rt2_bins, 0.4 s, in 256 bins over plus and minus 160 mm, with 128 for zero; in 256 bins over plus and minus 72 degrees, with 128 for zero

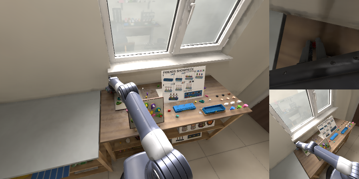R 785 246 27, 40 24 -88, 51 -86 0, 11. Base. Camera 22 140 785, 69 -12 -71, -17 -98 0

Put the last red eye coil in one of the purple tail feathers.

0 107 124 164 127 130 128 237 128 128 128
